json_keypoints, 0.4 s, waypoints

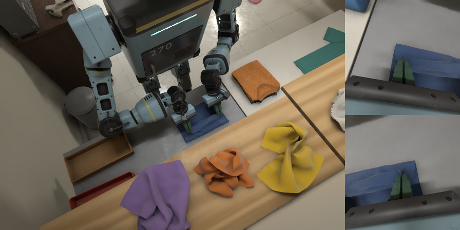R 332 -59 32, 57 0 -82, 0 -100 0, 3. L 328 120 32, 57 -1 -82, -1 -100 0, 3. Base. Camera 610 -234 1045, -35 13 -93, 47 88 -6
{"right": {"points": [263.4, -58.3, 130.5, 332.1, -47.4, 32.0, 332.0, -70.1, 32.1]}, "left": {"points": [260.1, 120.6, 130.3, 328.2, 108.5, 31.6, 328.4, 131.3, 31.6]}, "base": [0.0, 0.0, 0.000]}

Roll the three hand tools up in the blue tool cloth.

{"right": {"points": [272.0, -58.2, 150.5, 336.1, -47.0, 48.9, 336.0, -71.4, 49.1]}, "left": {"points": [269.0, 120.9, 150.9, 332.3, 108.5, 49.0, 332.5, 132.2, 49.0]}, "base": [-0.2, 0.0, 0.000]}
